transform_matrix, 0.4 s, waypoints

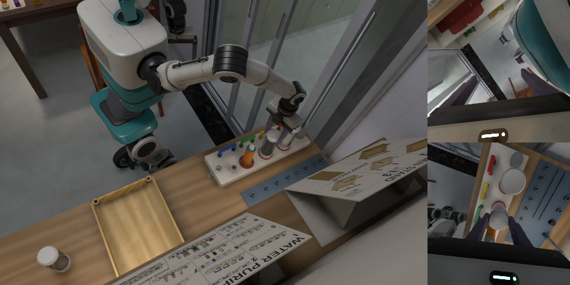R 355 -551 182, 0 0 -100, 2 -100 0, 57. L 241 -40 227, 0 0 -100, -84 54 -1, 128. Base. Camera -310 -859 1164, 38 36 -85, 78 -62 9
right matrix: 1.000 0.023 -0.001 0.355 0.023 -1.000 0.002 -0.551 -0.001 -0.002 -1.000 0.182; gripper: 0.057
left matrix: -0.535 -0.845 0.005 0.241 -0.845 0.535 -0.003 -0.040 0.000 -0.006 -1.000 0.227; gripper: 0.128
base: 0.000 0.000 0.000

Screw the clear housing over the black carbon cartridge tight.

right matrix: 0.998 -0.065 -0.003 0.354 -0.065 -0.998 0.001 -0.550 -0.003 -0.001 -1.000 0.182; gripper: 0.067
